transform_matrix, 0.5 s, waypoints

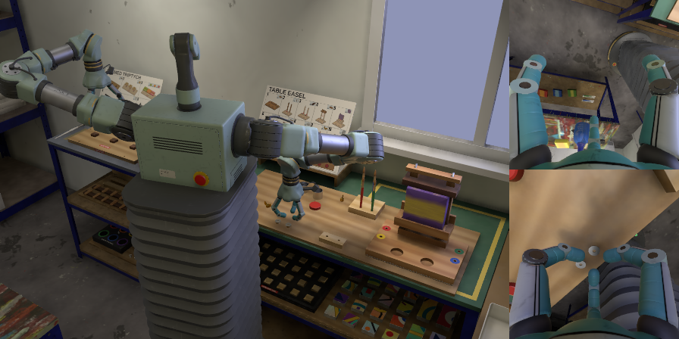R 316 -215 58, 1 0 -100, -100 8 -1, 30, tips 0 -23 133, 19 12 132, -20 11 132. L 243 461 440, 0 0 -100, 48 -88 0, 142, tips 0 82 147, 71 -41 147, -71 -41 147. Base. Camera -1136 -600 1131, 81 29 -50, 32 -95 -3
right matrix: -0.078 -0.997 0.006 0.316 -0.997 0.078 0.002 -0.215 -0.002 -0.006 -1.000 0.058; gripper: 0.030; thumb: 0.000 -0.023 0.133; index: 0.019 0.012 0.132; middle: -0.020 0.011 0.132
left matrix: 0.879 0.476 -0.001 0.243 0.476 -0.879 -0.004 0.461 -0.003 0.003 -1.000 0.440; gripper: 0.142; thumb: 0.000 0.082 0.147; index: 0.071 -0.041 0.147; middle: -0.071 -0.041 0.147
base: 0.000 0.000 0.000

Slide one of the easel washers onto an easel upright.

right matrix: -0.077 -0.997 0.008 0.316 -0.997 0.077 0.005 -0.206 -0.005 -0.008 -1.000 0.049; index: 0.020 0.012 0.132
left matrix: 0.879 0.477 -0.001 0.243 0.477 -0.879 -0.004 0.461 -0.003 0.003 -1.000 0.440
